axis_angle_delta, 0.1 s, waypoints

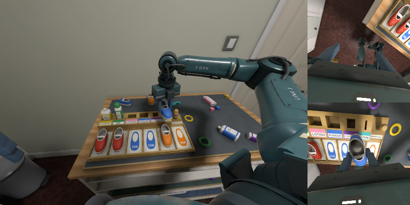R 427 -243 162, 2 -1 -100, -5 -100 1, 42. L 329 237 252, 0 0 -100, 0 -100 0, 110. Base. Camera 108 -37 465, 73 -35 -58, -43 -90 0

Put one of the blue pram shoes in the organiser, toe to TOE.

right position: -2.7 7.2 -4.3; rotation: 0.01 0.01 -1.00 13.5; gripper: 3.6
left position: 0.1 0.0 0.0
base: 0.1 0.0 0.0
